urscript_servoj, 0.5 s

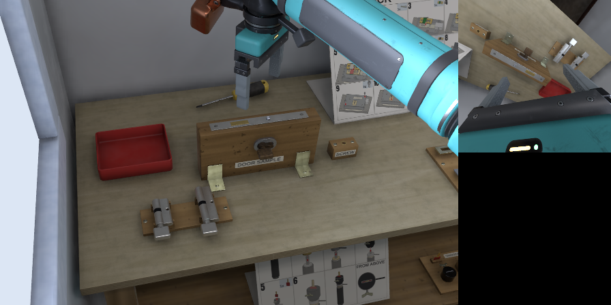R joints 20 5 77 0 98 -20, 658 -218 265, 0 0 -100, 0 100 0, 110. Base. Camera 320 467 800, 37 -64 -68, -86 -52 2
servoj([0.3502, 0.0835, 1.3407, 0.0014, 1.7164, -0.3499])
rq_move(0)
set_base([0.000, 0.000, 0.0000])

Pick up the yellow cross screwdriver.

set_base([0.013, -0.006, 0.0000])
